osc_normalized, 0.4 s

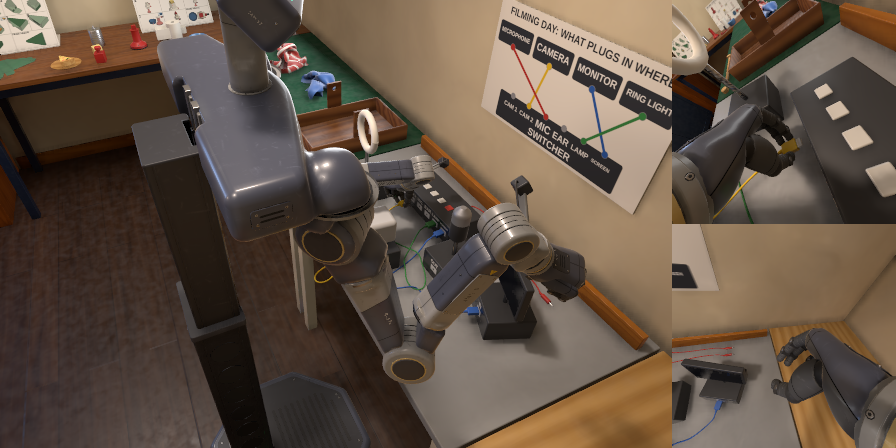R 443 -329 362, 24 35 -90, 82 -57 0, 29, tips 15 25 124, 23 69 126, 6 69 125, -10 40 66, -21 39 60. L 539 293 47, 11 1 -99, 7 -100 0, 15, tips 14 -31 124, 24 -60 126, 6 -61 125, -11 -43 56, -22 -42 51. Base. Camera -131 -706 1011, 30 68 -67, 91 -41 -1

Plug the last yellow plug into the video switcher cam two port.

[0.001, 0.002, 0.000, 0.000, 0.000, 0.000, 0.39, 0.000, 0.000, 0.000, 0.000, 0.000, 0.000, 0.000, 0.000, 0.000, 0.000, 0.000, 0.000, 0.000, 0.000, 0.000, 0.024, 0.052, -0.010, -0.005, 0.015, -0.006, 1.00, 0.000, 0.000, 0.000, 0.000, 0.000, 0.000, 0.000, 0.000, 0.000, 0.000, 0.000, 0.000, 0.000, 0.000, 0.000, 0.000, 0.000, 0.000]
